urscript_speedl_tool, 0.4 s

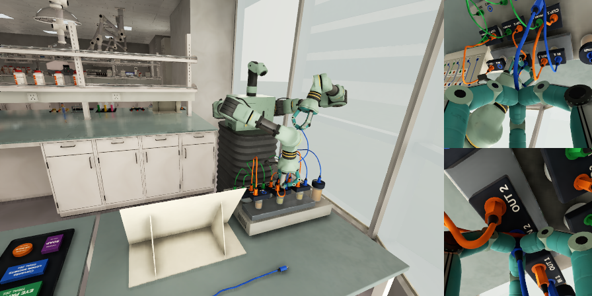R 309 479 877, 7 99 9, 60 -11 80, 8, tips 0 -12 132, 10 6 132, -11 6 132. L 380 244 1011, -36 90 -23, 76 43 49, 0, tips 0 8 133, 6 -4 133, -6 -4 133. Base. Camera 658, 1 33 94, 100 -4 0

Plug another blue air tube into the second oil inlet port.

speedl(in_tool([0.000, -0.001, -0.014, 0.00, 0.00, 0.00]), a=5) # right
rq_move(255) # right
set_thumb([0.000, 0.000, 0.000]) # right
set_index([0.000, 0.000, 0.000]) # right
set_middle([0.000, 0.000, 0.000]) # right
speedl(in_tool([-0.002, 0.000, 0.001, 0.00, 0.00, 0.00]), a=5) # left
rq_move(230) # left
set_thumb([0.000, 0.000, 0.000]) # left
set_index([0.000, 0.000, 0.000]) # left
set_middle([0.000, 0.000, 0.000]) # left
set_base([0.000, 0.000, 0.000])
